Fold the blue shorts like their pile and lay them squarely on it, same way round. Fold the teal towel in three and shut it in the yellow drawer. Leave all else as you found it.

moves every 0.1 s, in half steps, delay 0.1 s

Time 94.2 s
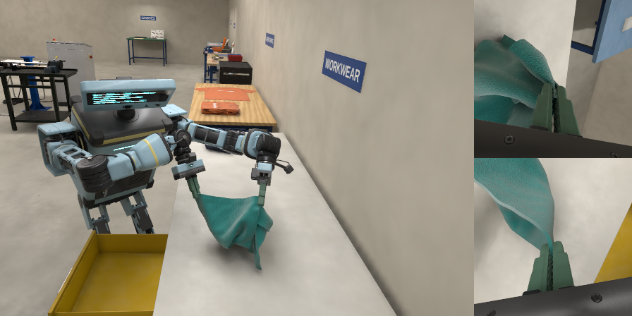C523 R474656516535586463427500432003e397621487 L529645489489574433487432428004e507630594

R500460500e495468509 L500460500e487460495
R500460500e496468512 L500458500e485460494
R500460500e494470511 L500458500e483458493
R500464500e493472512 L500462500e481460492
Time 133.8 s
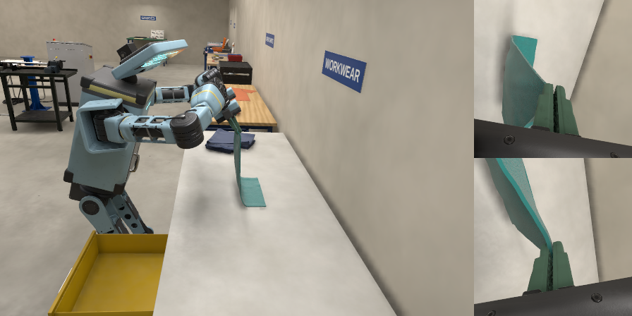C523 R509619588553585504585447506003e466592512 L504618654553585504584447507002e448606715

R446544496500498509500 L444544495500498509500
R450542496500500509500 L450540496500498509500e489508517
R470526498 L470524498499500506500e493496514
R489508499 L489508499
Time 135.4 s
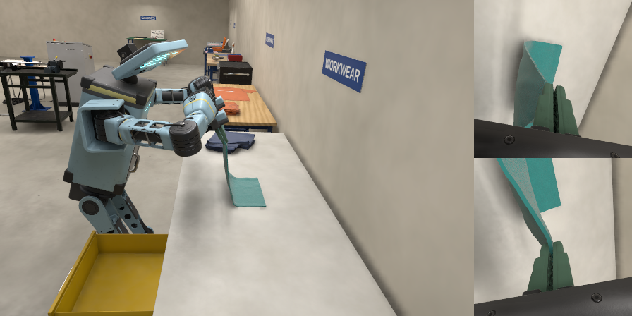C523 R496629587547588504588453507003e465597509 L491629652547588503588453507002e446610719

hold
hold
hold
hold
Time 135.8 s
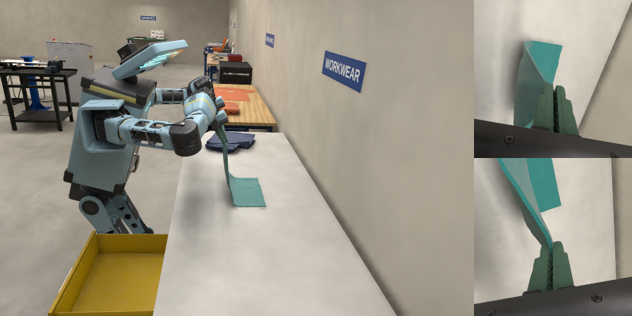C523 R496629587547588504588453507003e465597509 L491629652547588503588453507002e446610719

hold
hold
hold
hold
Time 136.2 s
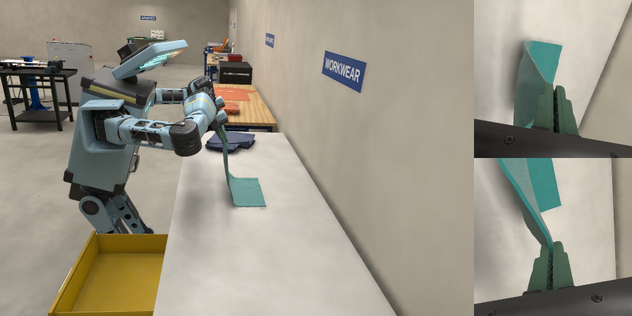C523 R496629587547588504588453507003e465597509 L491629652547588503588453507002e446610719

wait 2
R486518501499500506500 L486518501501502507500
R472536501500500513500 L474536502501506514500
R468544501499500515500 L470544502501506516500e488506514
R468542501499500515500 L468542501501506516500e486494518
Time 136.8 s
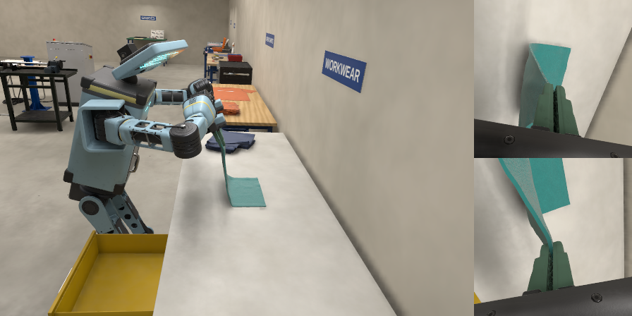C523 R493634587541591503591458507003e465599509 L488634653541591503591459504002e445612720

R468542501499500515500 L467542503501506516500e488500514
R468544501498500517500 L467544503501508516500
R470544502499500515500 L469542504502508517500
R470542502499500515500 L470540502503506515500
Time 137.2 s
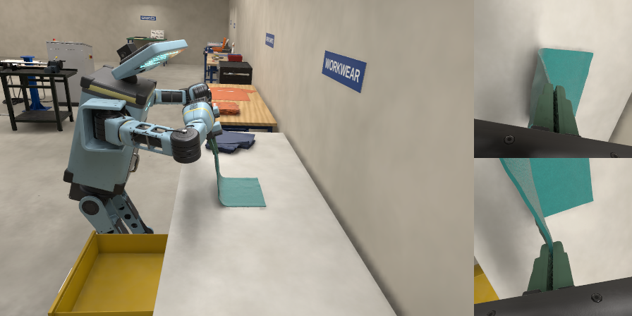C523 R486644587531595502595469507003e465604510 L481643653531595502595469499002e442613723

R471544499499500515500 L470544500501504516500
R472544497499500515500 L471544499499504515500
R472544497499500515500e497518496 L472544497499506515500
R473544499499500515500 L472544497501506516500
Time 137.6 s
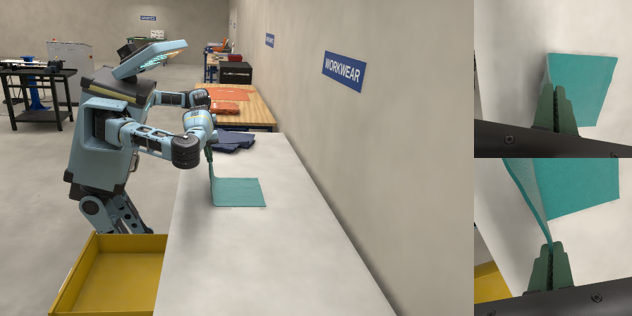C523 R479653587520598501598480507003e465609509 L474653653520598501598480495002e441618724

R473544499499500515500 L473544499501504516500
R474544498499500515500 L473542499499504515500
R472544497499500515500 L471544499499504515500
R477542497501500516500 L477542497499504515500
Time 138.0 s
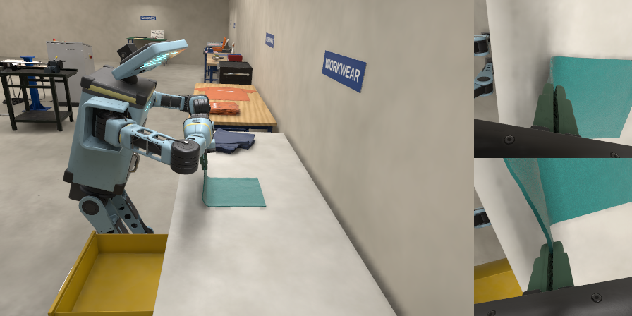C523 R473663587509600500599491508003e464614509 L468662653509600500599492492002e439623724

R500534500501500516500 L500534500499500515500
R524526501499500515500 L524526501501496516500e507502490
R537522503499500515500 L537522503501494516500
R539520503499500515500 L538520504499494515500
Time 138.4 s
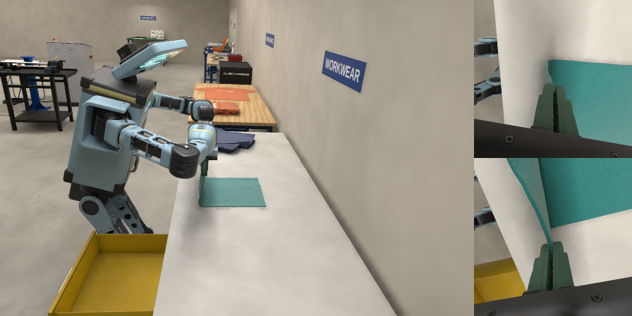C523 R475670587497600500600503508003e464618510 L470669653497600500600503493002e439626723

R537520503499500515500 L535522502499494515500
R535520502499500515500 L535520502499494515500
R535524502500500513500 L537524503500494513500
R538526502499500511500 L538528504500492509500
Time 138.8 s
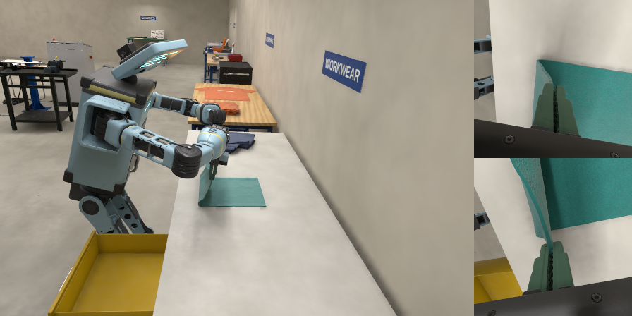C523 R483675587486599499599514507003e465620514 L478674654485599499599515497002e442627718

R539528503500500509500 L537528503501490507500
R538528502500500509500 L537526503503490508500
R537528503500500509500 L539528503502492510500
R537528503500500509500 L538528502502492510500
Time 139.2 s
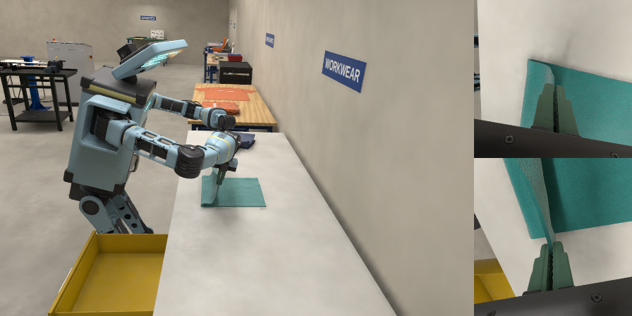C523 R491681588478598499597522507003e466623519 L486680654478598499598522504002e445629713

R529530501499500506500 L529530501501494507500
R520530501500500504500 L521530502500498504500
R517532502500500504500 L517532502500500504500
R518532500499500506500 L515532501499500506500
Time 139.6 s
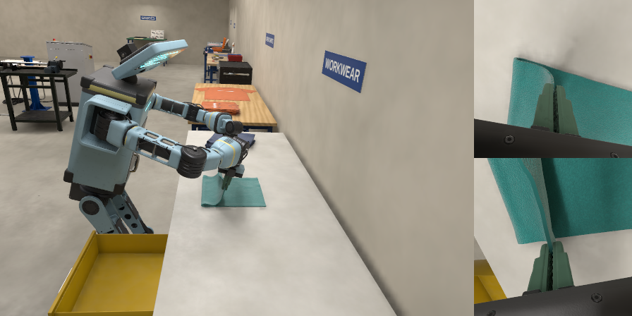C523 R497687588473596498596527507003e467625525 L492687655473596498596527507002e448631706

R518534500499500506500e504506527 L517534502499500506500
R517532502499500506500 L517534502499500506500
R514532503500500504500 L512534502500500504500
R509536500500500504500 L509536500500500504500
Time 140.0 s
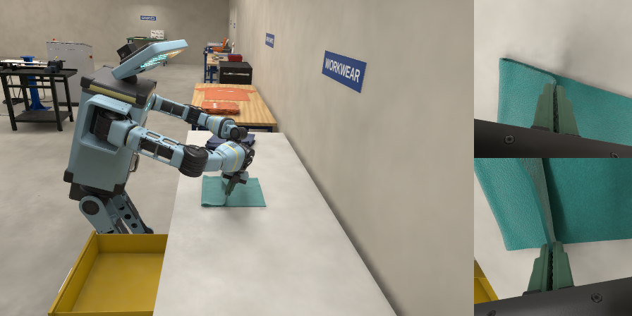C523 R501695589469595498595532507003e468627532 L496694655469595497595532506002e449633701

R507538499500500504500 L507536499500500504500
R504536500500500504500 L504534500500498504500
R502522501 L503522499
R502506501
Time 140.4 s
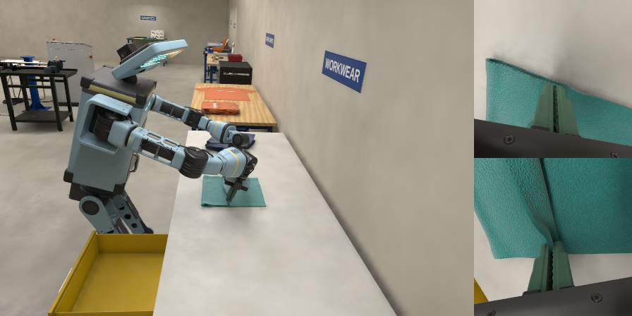C523 R502702589465594497593535507003e468631537 L497702655466594497594535507002e450636696

hold
hold
hold
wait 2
R507502499499500502500 L508504502501500503500
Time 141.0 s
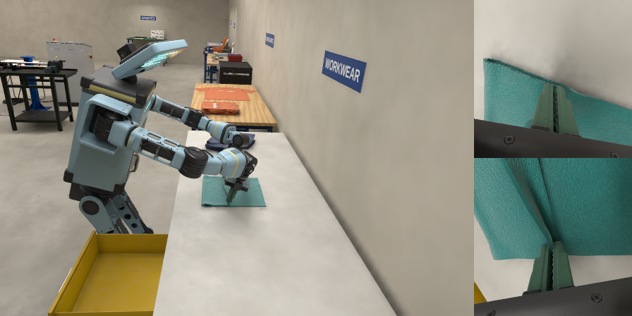C523 R502703589466594497594534507003e467631537 L497702655466594497594534507002e450636695

R516504499 L516506504
R519506499500500504500 L518506505500500504500
R517506498500500504509 L515506506500500504510
R510504498 L508506502
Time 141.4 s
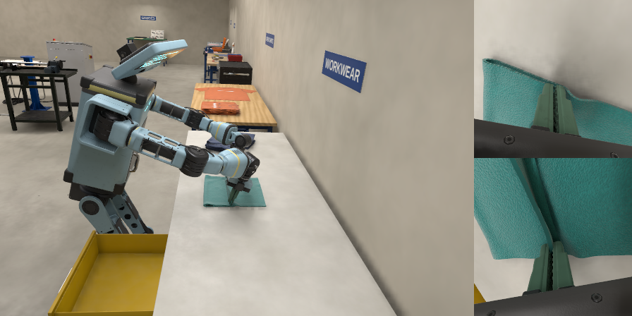C523 R505703588464593497593536507003e468631541 L500703655464593497593537507002e452635691

hold
L500500500501502498497
hold
L500500500500500500500
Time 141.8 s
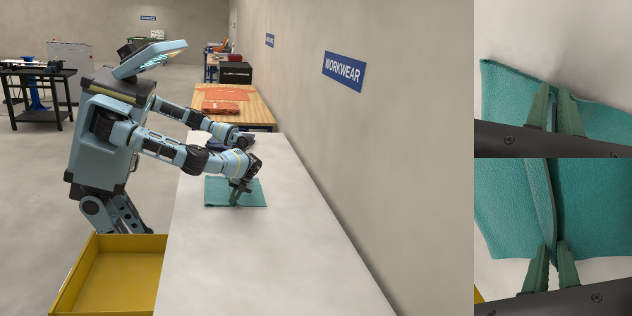C523 R506704588463593497593537507012e468631544 L501703656463593497593537507009e452635689

R500500500500500500512 L500500500500500500515
hold
hold
hold
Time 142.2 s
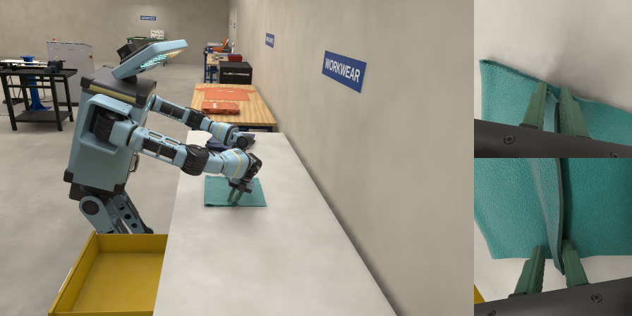C523 R506704588463593497593537507024e468631543 L501703656463593498593537506024e452635689

R504500500 L504500500
R518500500500500491500 L520498501502500492500
R534498504501500480504 L535496502503500481504
R541496504501500476500 L541496504501500476500e504488514
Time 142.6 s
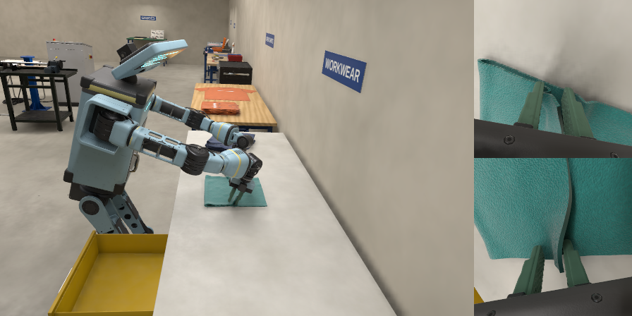C523 R507704588465594497594535507024e468631544 L502703656465594498593535507024e453635688

R539492503502500479506 L541494504500500478509
R532476503502502479500 L533478502502500479500
R522458505500502478506 L522458498502500479506
R516448504502500479500e507468461 L517448498500500478500
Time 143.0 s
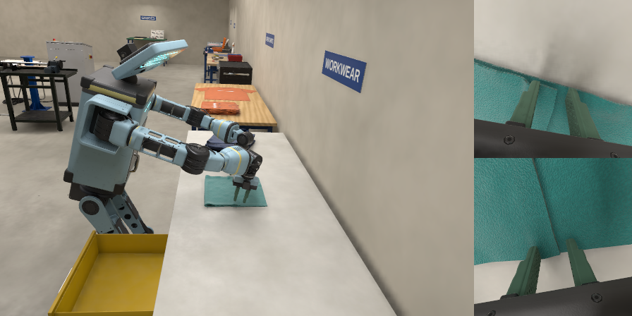C523 R516701589482598499598518507034e469629541 L511701656481598499598519507034e453632691

R514448503501500480500 L514448499500500479500
R512444502501500485500 L512444499501500485500
R508440502500500491505 L510440498502500492505
R506436501501500494500 L507438499501500494500e504468514
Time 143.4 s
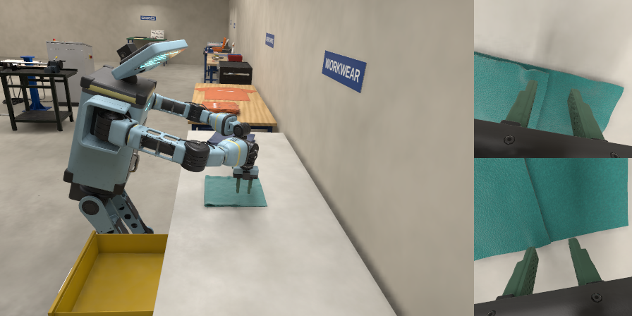C523 R519690590496600500600504507040e470622533 L514689656496600500600504507040e452628699

R505438503501500494500 L505438498499500493500e503468515
R504436502501500494500 L505438498499500493500e504470514
R504438502501500494505 L505440498501500494505
R505438503499500493500 L505438498501500494500
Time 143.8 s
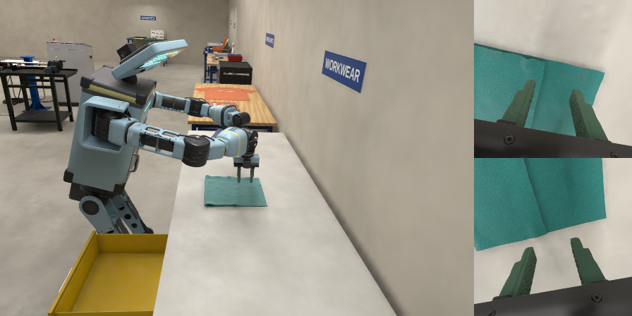C523 R520674590502600500600498507050e471614529 L515674656502600500600498507050e453620703

R505440503 L505440498500500496500
R502464501499500497500 L503464499
hold
L500500500500500500500
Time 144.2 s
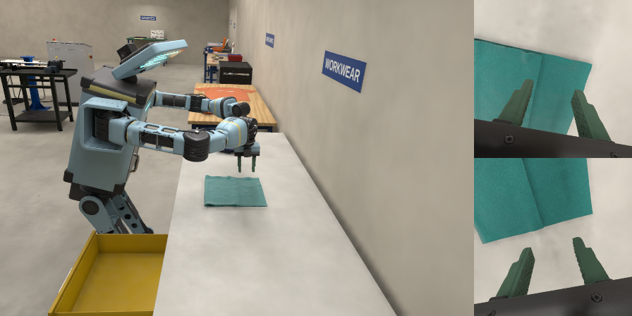C523 R521664591505600500600495507050e471611529 L516664655505600501600495507050e454617703

hold
R500502500 L500502500
R500516500e503524499 L500516500e501528498
R500536500501498503500e507558499 L498536499499500502500e506564497
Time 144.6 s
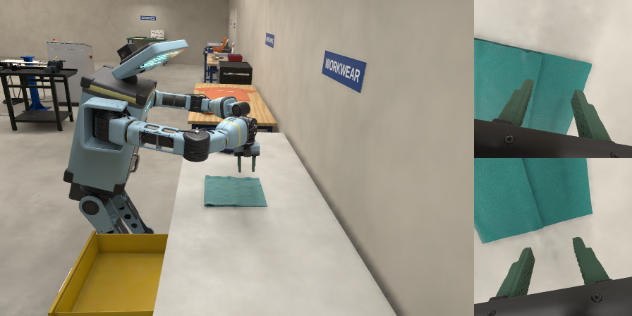C523 R521664591506600500600494507050e471611529 L516664655505600501600495507050e454617703

R497554501500498504500e511586497 L498554499500500504500e509592496
R500552500e511590497 L500552500e509598496
R500550500e508586497 L500550500e505594494
R500540500e508572497 L500540500e505578494
